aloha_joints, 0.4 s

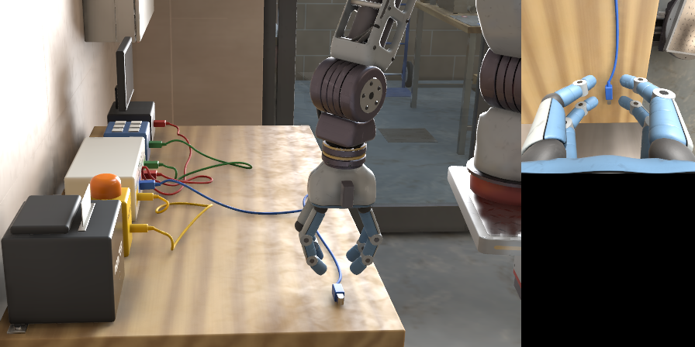R joints -44 27 127 -6 27 -139, 604 287 52, 1 -5 -100, -99 -15 -1, 33, tips 19 -24 147, 18 25 146, -18 24 147, -18 -24 147. Torso joints 387. Base. Camera 635 1332 536, 7 -94 -32, -100 -8 1
[-0.769, 0.480, 2.211, -0.100, 0.478, -2.433, 0.26, 0.019, -0.024, 0.147, 0.018, 0.025, 0.146, -0.018, 0.024, 0.147, -0.018, -0.024, 0.147, 0.387, 0.000, 0.000, 0.000]

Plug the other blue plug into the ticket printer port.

[-0.752, 0.497, 2.185, -0.044, 0.513, -2.500, 0.25, 0.019, -0.022, 0.147, 0.018, 0.025, 0.146, -0.018, 0.022, 0.147, -0.018, -0.022, 0.147, 0.387, 0.000, 0.000, 0.000]
